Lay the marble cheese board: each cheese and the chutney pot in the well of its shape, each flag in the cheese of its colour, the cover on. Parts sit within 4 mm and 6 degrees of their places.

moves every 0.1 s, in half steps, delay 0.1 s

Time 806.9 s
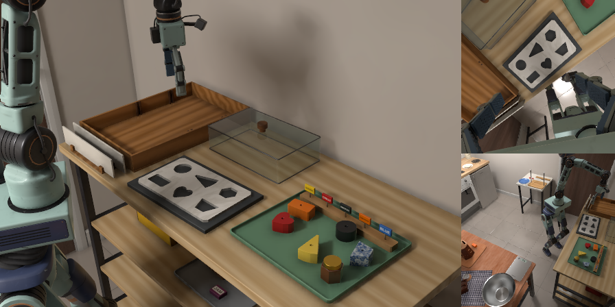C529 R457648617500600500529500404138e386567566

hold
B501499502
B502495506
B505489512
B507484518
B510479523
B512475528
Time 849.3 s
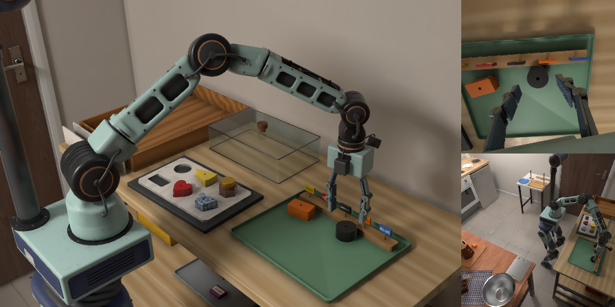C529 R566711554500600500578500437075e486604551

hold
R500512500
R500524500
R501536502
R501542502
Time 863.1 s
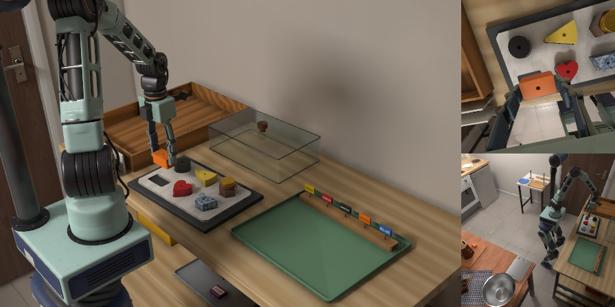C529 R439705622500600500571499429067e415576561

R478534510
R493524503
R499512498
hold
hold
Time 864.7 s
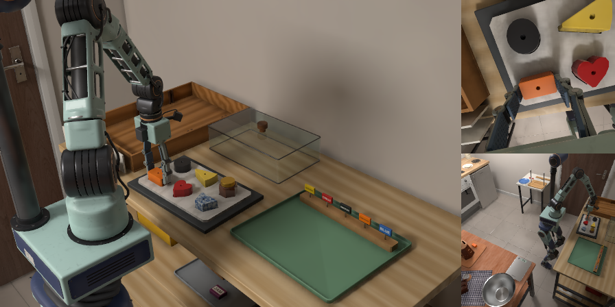C529 R436721623500600500571500429067e415582572

R502500499500500500512
hold
hold
hold
R498498501
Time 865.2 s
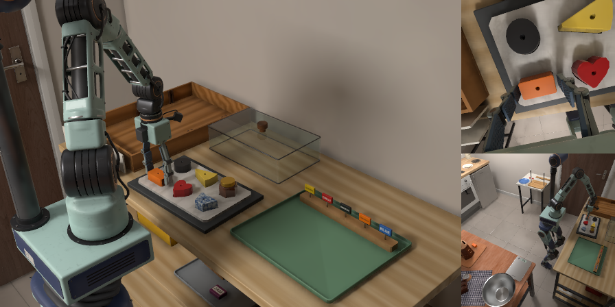C529 R436721623500600500571500429079e415582572

R500486500
R502468499
R507446497
R519434495500500500471
R549434488501500497500
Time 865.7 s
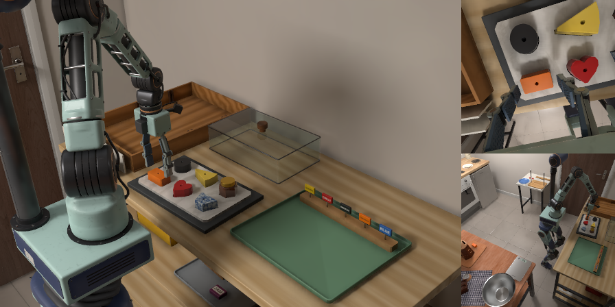C529 R437712623500600500571500429079e415579568

R576444479501502497500
R595460474503502497500
R601476474504502494500
R603486473504502494500
R605492472504502494500e525500499
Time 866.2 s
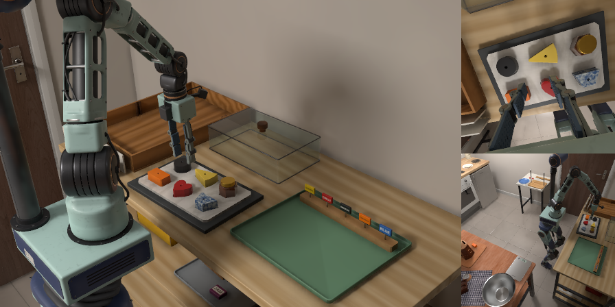C529 R463700616503600504570500428050e423574557

R605498472504502494500
R604500471504502494500
R604500471506504493500
R605500472506504493500
R603500473503502492500
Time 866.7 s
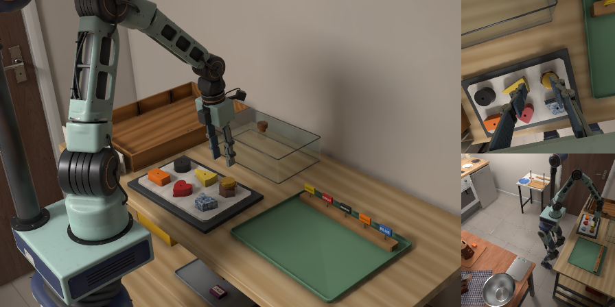C529 R491700608508599509568501426050e433575558

R605500472503502492500
R605500472506502493500
R604502471506502493500
R605502472503502492500
R603504473503504492500
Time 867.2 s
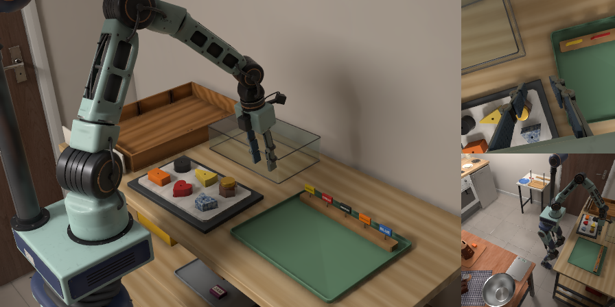C529 R517700601513598512567500425050e444578559

R603510471506504493500
R599516473506502493500e558530506
R585522476
R563528484
R537528490
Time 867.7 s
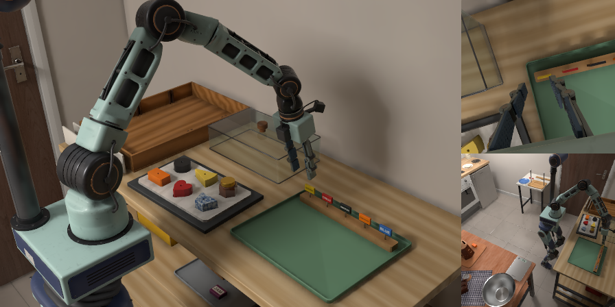C529 R544705594517597515565500424050e463588561

R514524497501500497500
R500512500
R498504501
hold
R500500500
R500502500
